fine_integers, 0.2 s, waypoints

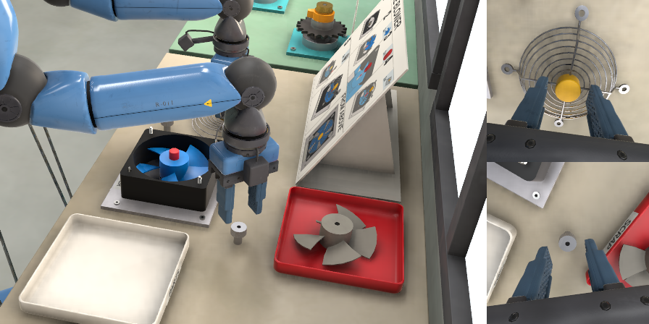R 478 -169 71, 0 0 -100, 87 49 1, 43. L 453 186 46, 0 0 -100, 29 96 0, 50. Base. Camera 435 -988 746, 4 81 -58, 100 -1 6
47765,-16919,7149,15927,27048,71,4316,45334,18588,4646,4625,31067,7,4959,0,0,0

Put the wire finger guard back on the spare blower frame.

47733,-17008,6918,9307,29990,78,4316,45347,18587,3616,4772,31002,29,4959,-38,31,3
